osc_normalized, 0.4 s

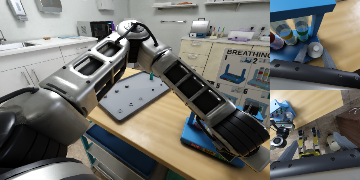R 360 -182 335, 0 0 -100, 1 -100 0, 110. L 453 -1 53, 63 -17 -76, -27 -96 0, 44. Base. Head 46 32. Camera 103 64 378, 60 61 -53, 71 -70 0

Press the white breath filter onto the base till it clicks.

[0.000, 0.000, 0.000, 0.000, 0.000, 0.000, -1.00, -0.001, 0.002, 0.000, 0.002, 0.004, 0.006, 0.40, 0.000, 0.000, 0.000, 0.000, 0.000]
